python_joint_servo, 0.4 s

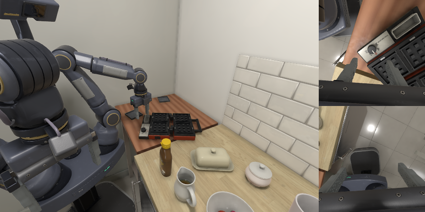R joints -20 17 11 71 -21 102 28, 422 -141 300, 0 0 -100, 0 -100 0, 110. L joints 77 -40 32 127 7 72 120, 207 320 143, 1 0 -100, 18 98 1, 60. Torso joints 502. Base. Camera 677 -189 568, -50 72 -48, 82 57 0
right.servo_j([-0.343, 0.290, 0.185, 1.245, -0.361, 1.782, 0.480])
right.gripper.move(0.110)
left.servo_j([1.336, -0.692, 0.560, 2.216, 0.123, 1.262, 2.098])
left.gripper.move(0.060)
torso.move(0.502)
base.move(0.000, 0.000, 0.000)

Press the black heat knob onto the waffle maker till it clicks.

finish()
